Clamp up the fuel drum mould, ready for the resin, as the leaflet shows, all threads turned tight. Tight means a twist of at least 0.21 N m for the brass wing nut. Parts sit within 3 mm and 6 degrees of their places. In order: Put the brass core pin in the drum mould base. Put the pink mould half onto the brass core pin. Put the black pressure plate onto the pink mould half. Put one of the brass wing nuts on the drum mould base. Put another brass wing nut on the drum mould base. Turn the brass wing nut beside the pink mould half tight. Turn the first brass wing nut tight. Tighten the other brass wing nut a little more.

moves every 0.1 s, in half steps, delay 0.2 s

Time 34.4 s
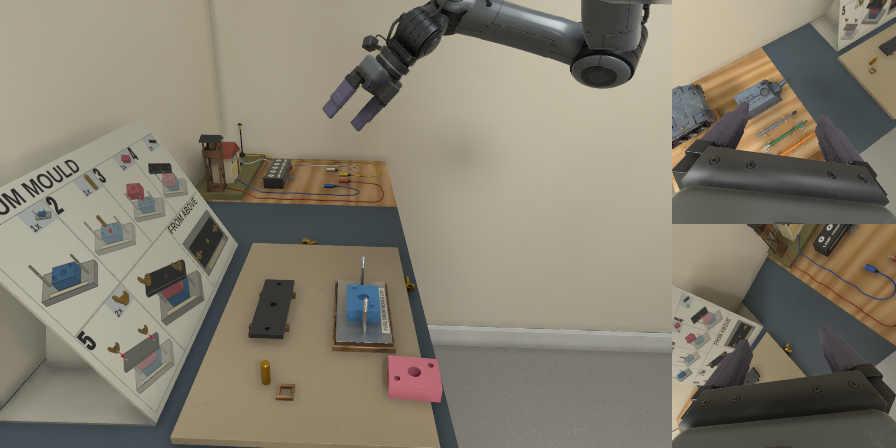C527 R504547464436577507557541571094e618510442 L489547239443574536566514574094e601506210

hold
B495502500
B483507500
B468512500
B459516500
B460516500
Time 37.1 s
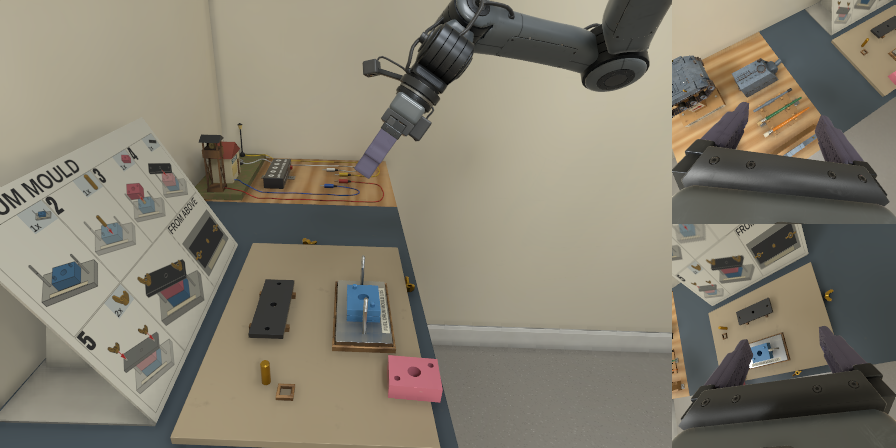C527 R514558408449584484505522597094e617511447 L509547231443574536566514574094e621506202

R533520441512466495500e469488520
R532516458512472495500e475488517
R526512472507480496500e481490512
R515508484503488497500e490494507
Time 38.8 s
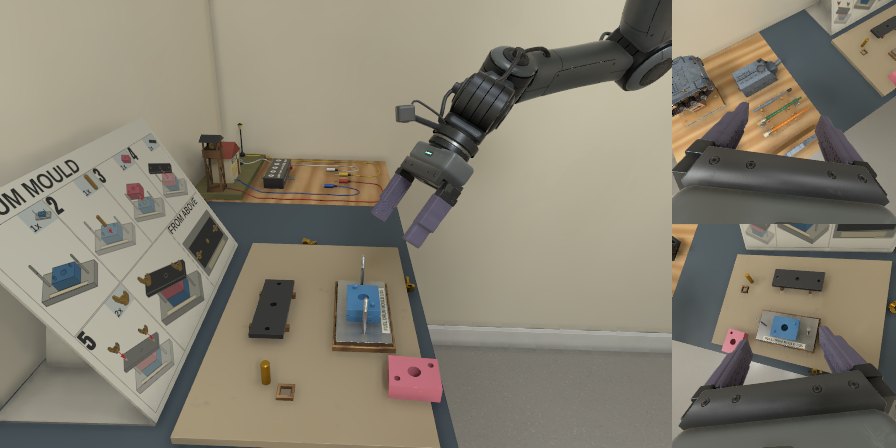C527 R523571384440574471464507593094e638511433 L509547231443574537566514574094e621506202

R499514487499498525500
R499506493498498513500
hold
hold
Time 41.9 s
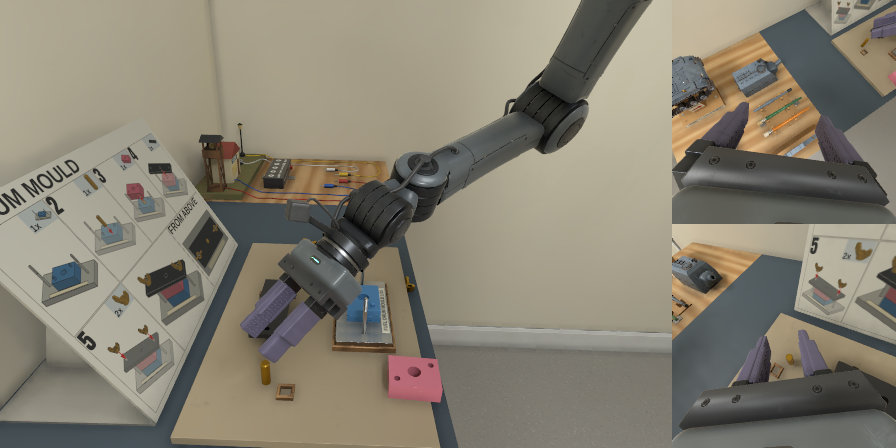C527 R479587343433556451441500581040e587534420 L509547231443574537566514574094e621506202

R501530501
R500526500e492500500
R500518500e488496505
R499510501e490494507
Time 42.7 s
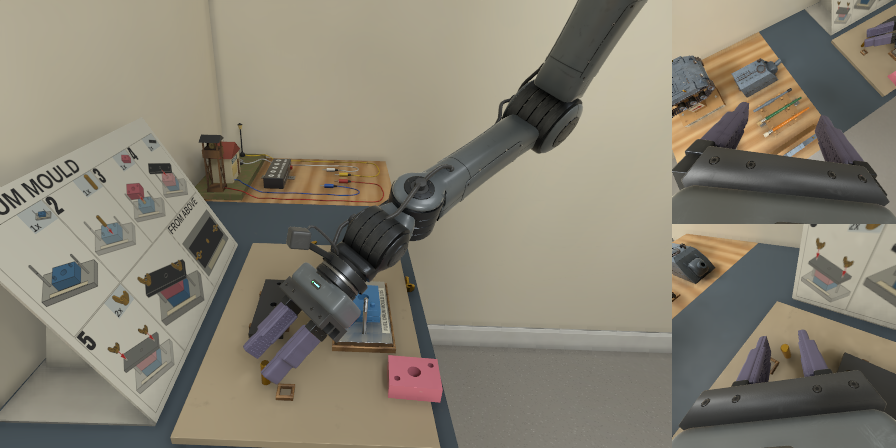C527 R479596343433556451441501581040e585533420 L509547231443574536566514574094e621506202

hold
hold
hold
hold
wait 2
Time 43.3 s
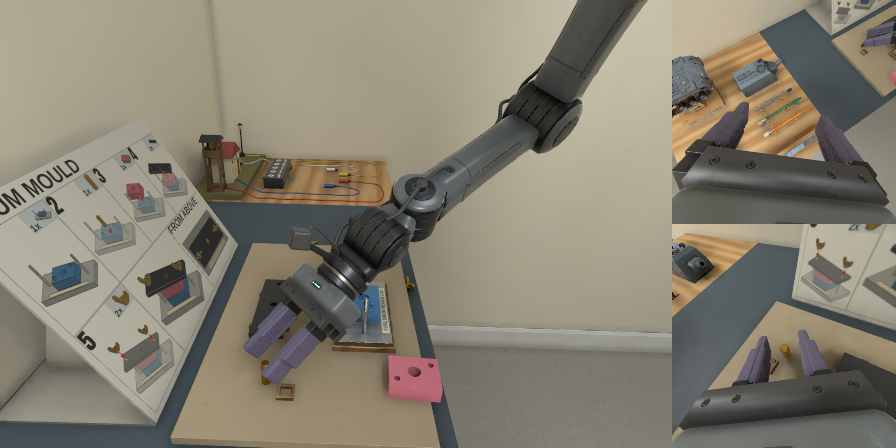C527 R479596343433556452441500581040e585533420 L509547231443574536566514574094e621506202

hold
hold
hold
hold
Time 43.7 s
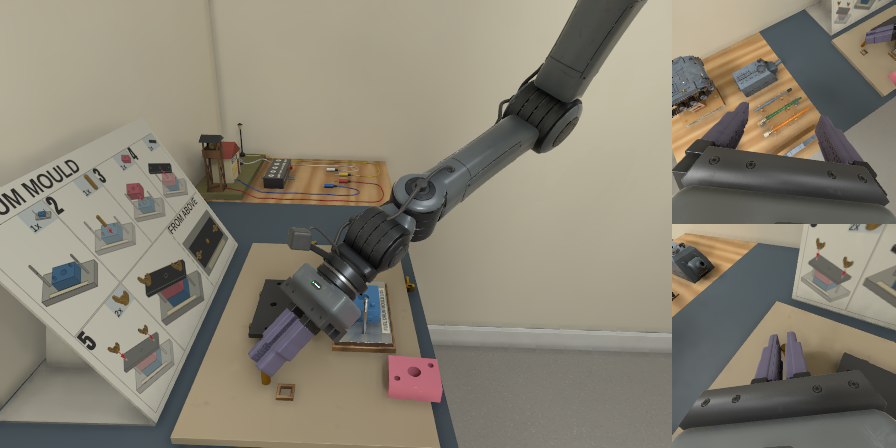C527 R479596343433556452441500581010e585533420 L509547231443574536566514574094e621506202

hold
R503490503500502500500
R507478507500504500500
R519464521500510500500
R533456537500516500500
R551454557501526499500
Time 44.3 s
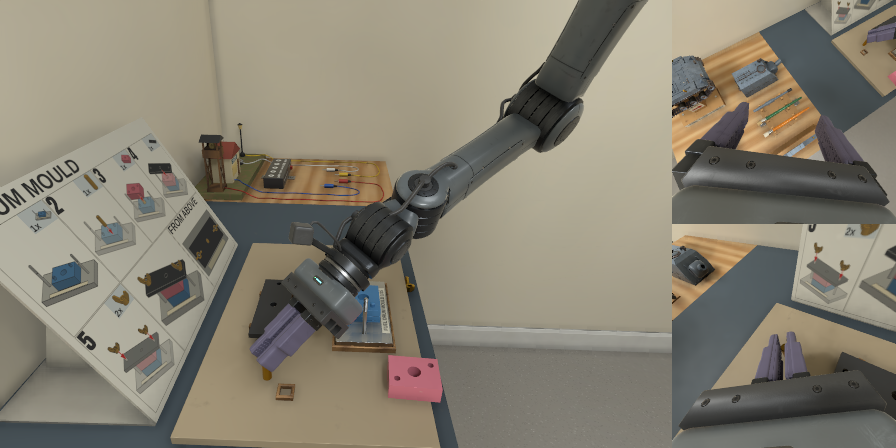C527 R480592345432556453443500582010e588533422 L509547231443574537566514574094e621506202

R566458570500534497500
R574472579500538500500
R576486585500540500500e596476514
R574498582500538500500e591478502
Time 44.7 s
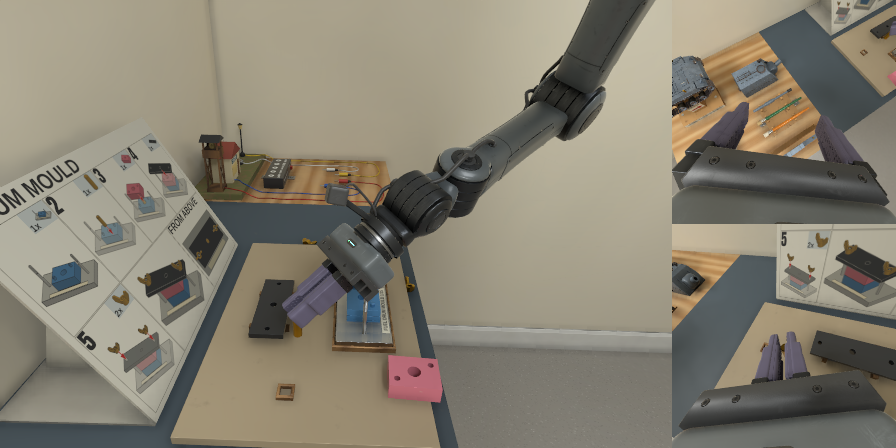C527 R493583358424557469462500592010e605528430 L509547231443574537566514574094e621506202

R566504573500534503500
R549508555501526504500
R533512537501518501500
R517510519501510501500
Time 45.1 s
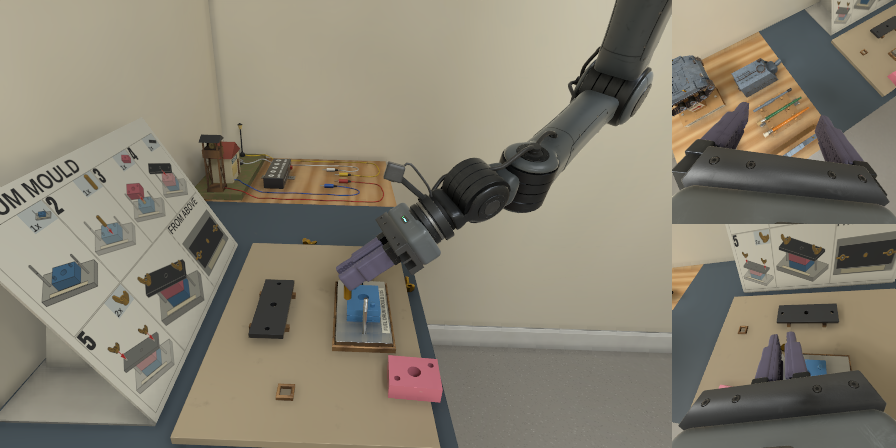C527 R508582374418557489487501599010e622523430 L509547231443574537566514574094e621506202

R507508507
R501506501
hold
hold
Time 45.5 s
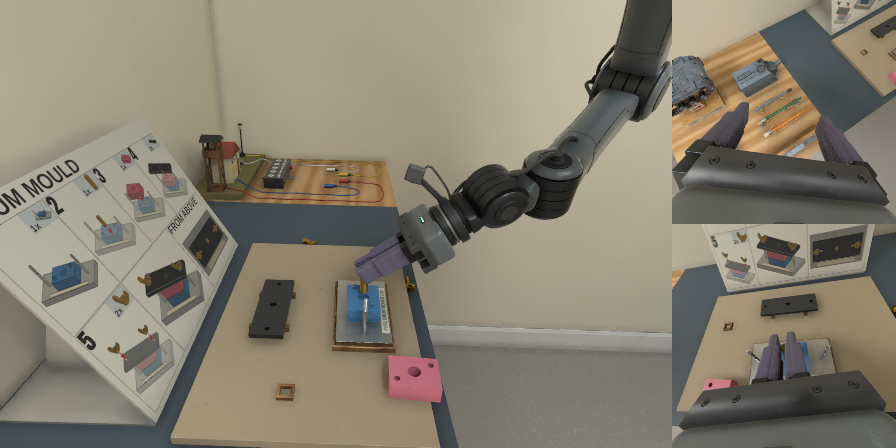C527 R512584378417556495493500600010e624523429 L509547231443574536566514574094e621506202

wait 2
R500502500
hold
R500506500
R500508500
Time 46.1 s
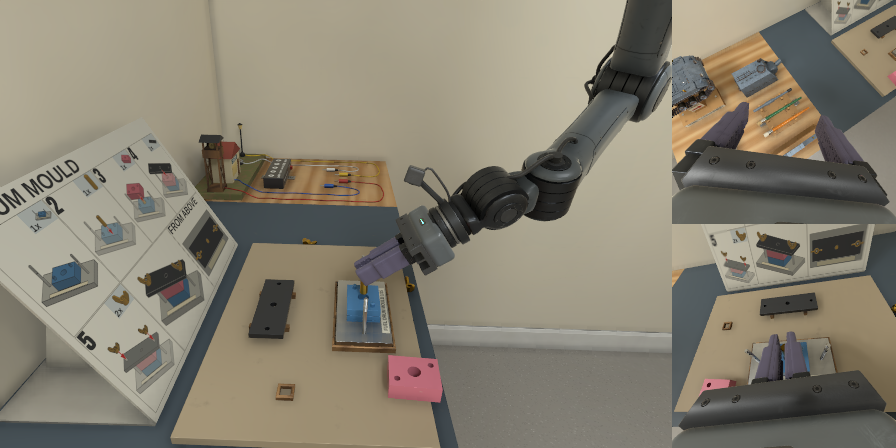C527 R511585378417556495493500600010e624523429 L509547231443574536566514574094e621506202

R500510500
R500512500
R500512500
R500510500
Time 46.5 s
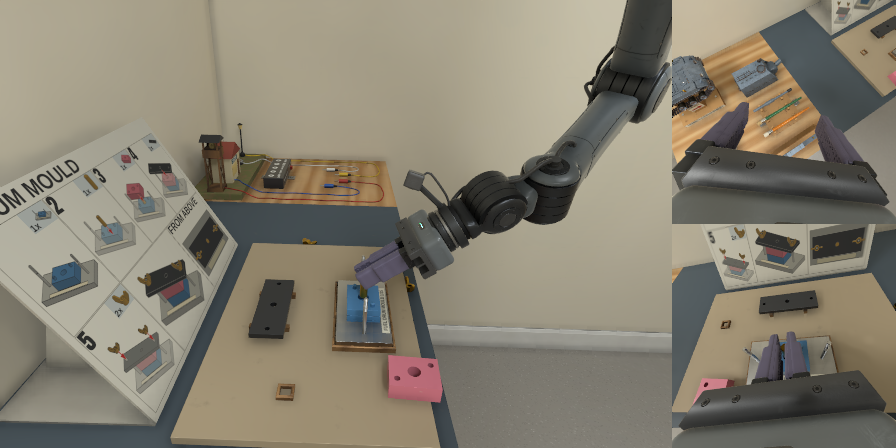C527 R511587378417556495493500600010e623523429 L509547231443574536566514574094e621506202

R500510500
R500512500
R500512500
R500510500
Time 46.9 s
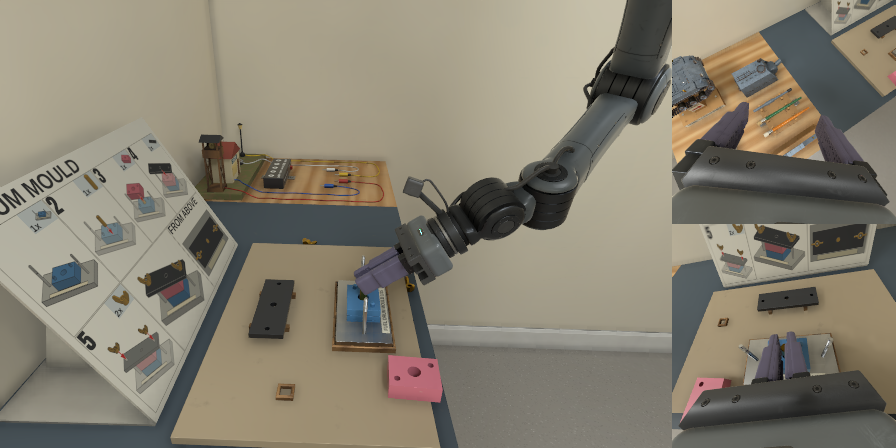C527 R511589378417556495493500600010e623524428 L509547231443574536566514574094e621506202

R500510500
R500508500
hold
hold
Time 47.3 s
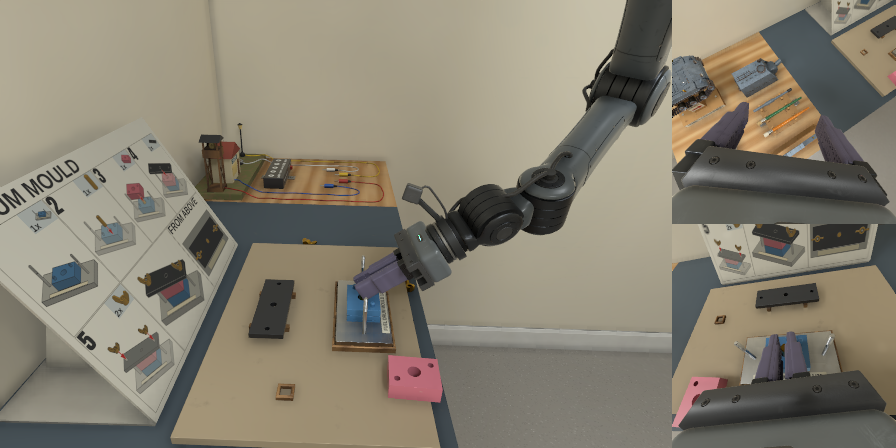C527 R511591378417556495493500600010e623524428 L509547231443574536566514574094e621506202

R501502499499500499520
hold
hold
hold
hold
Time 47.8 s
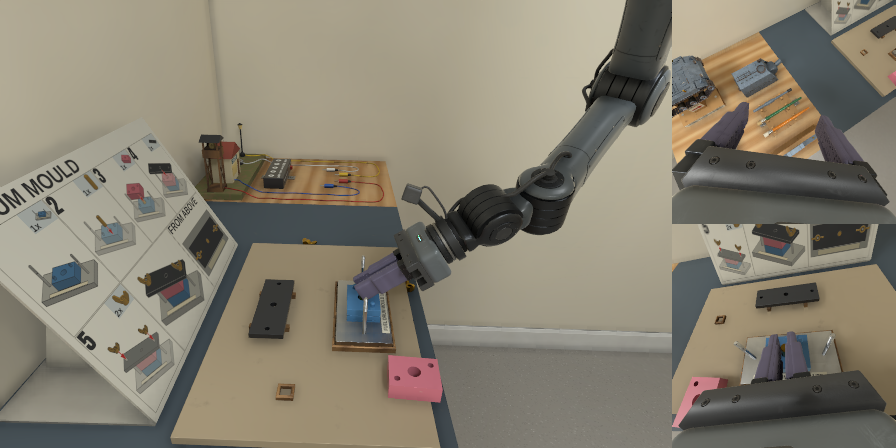C527 R512592378418556494493500600026e623524428 L509547231443574536566514574094e621506202

hold
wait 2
R500490500
R502480496501496499513
R506466486502486496500
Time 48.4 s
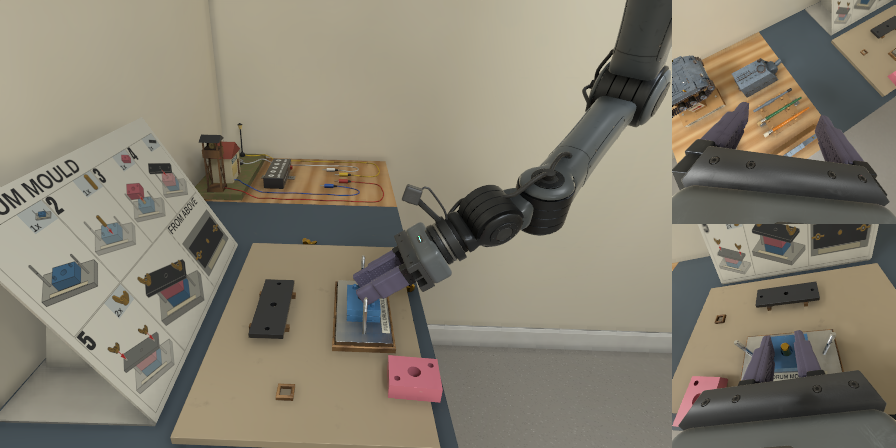C527 R512591378418556494493500600030e623524428 L509547231443574536566514574094e621506202

R510452475503474492523
R512446460506456489500
R517448444508442488524
R525464432508428488500
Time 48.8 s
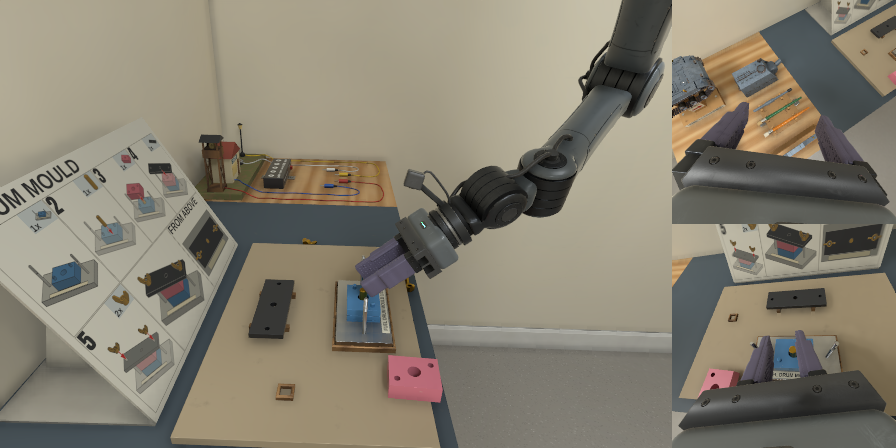C527 R513583374422560483478499598047e619518439 L509547231443574537566514574094e621506202

R532484422505416488511
R537506424502412490500
R538526428497412494500
R537536434493420498500
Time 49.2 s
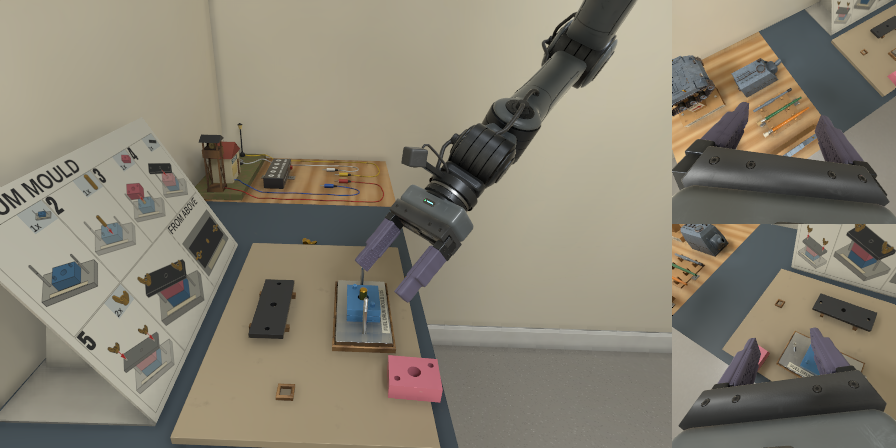C527 R519577358447567449429498571075e602510452 L509547231443574537566514574094e621506202

R530536444490432501500
R525532456490446501500
R516524470492462500500
R509518484494480500500
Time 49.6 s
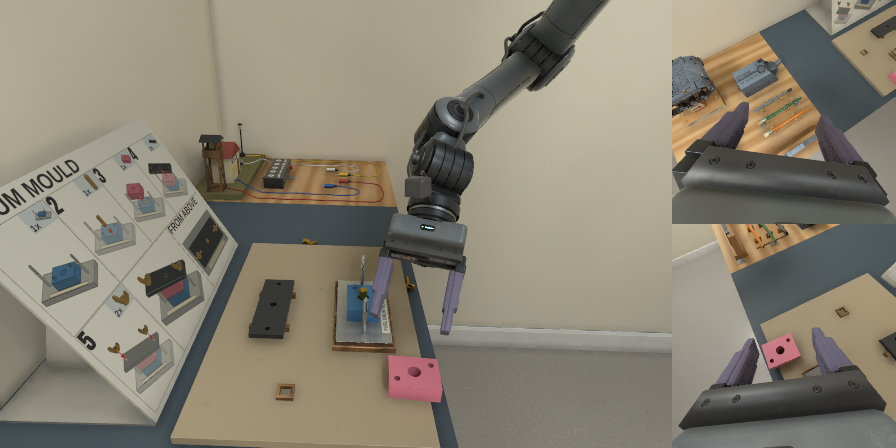C527 R526584345482565426403500523075e587515447 L509547231443574536566514574094e621506202

R503512492497492500500
R501506499
hold
R500500500
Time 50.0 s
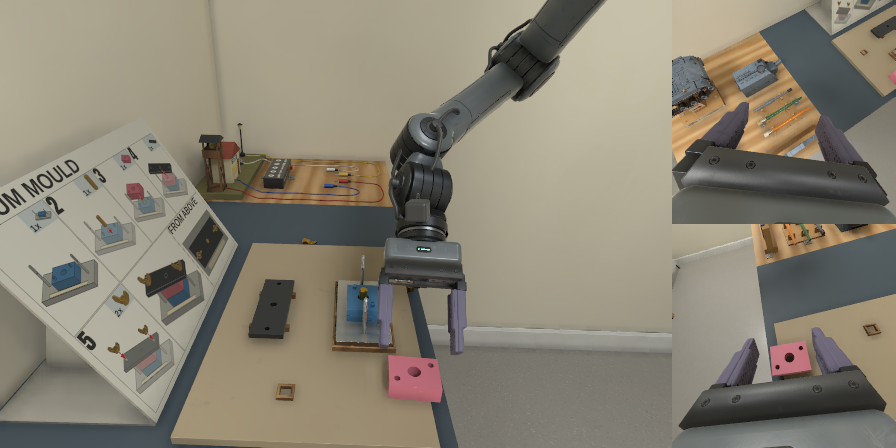C527 R528587342493562422400500509075e583517445 L509547231443574536566514574094e621506202

hold
hold
R500508500e505506493
R499518501
R501530501
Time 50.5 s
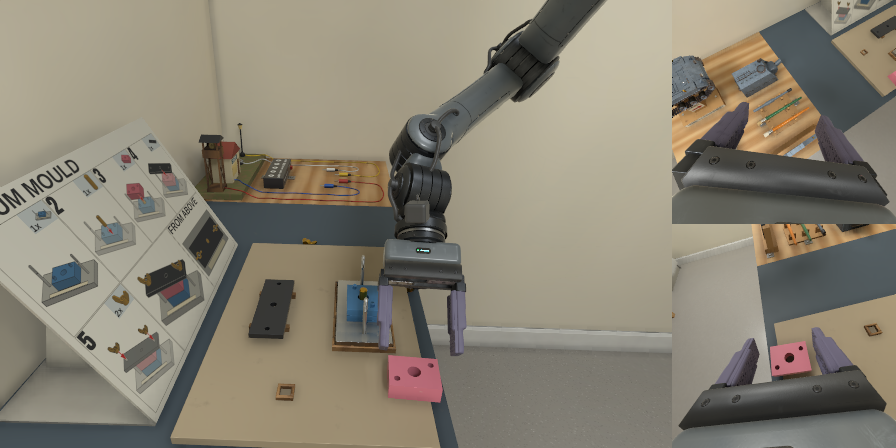C527 R528587342493562422400500510075e584518444 L509547231443574537566514574094e621506202

R500538503501498501500
R499538501
R497532500
R500522500
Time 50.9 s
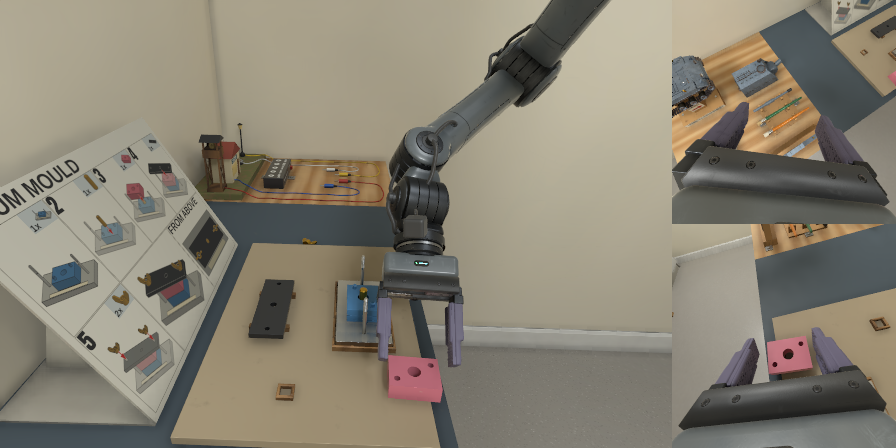C527 R528594342493562422400500509075e583520441 L509547231443574536566514574094e621506202

R501512501
hold
hold
R500500500500500500460
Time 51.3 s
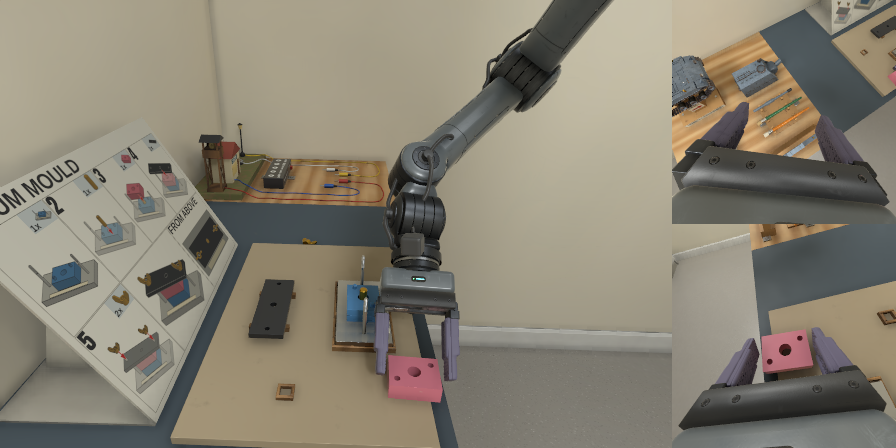C527 R528599342493562422400500509075e583521440 L509547231443574536566514574094e621506202

R500500500500500500460
R500500500500500500460
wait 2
R500500500500500500460
R500500500500500500490
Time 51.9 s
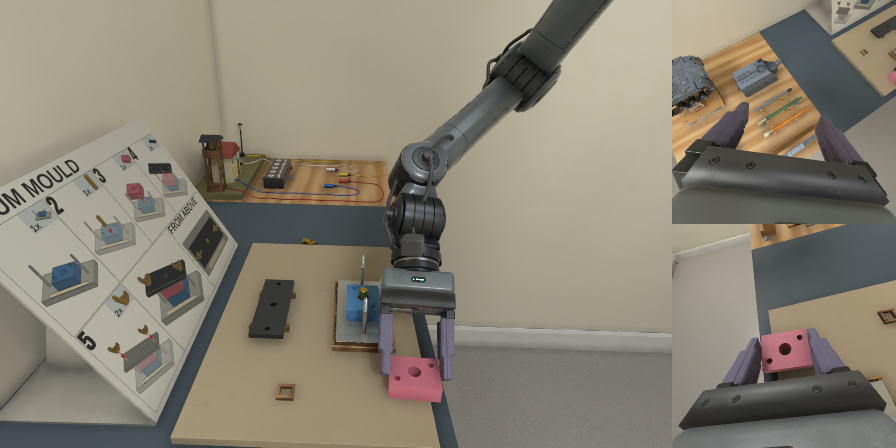C527 R528599342493562422400500509063e583521440 L509547231443574536566514574094e621506202

R500500500500500500490
R500500500500500500490
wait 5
R499492501501502499500
R497480505501508499500
R489462518506522497500
R483448532509538495500
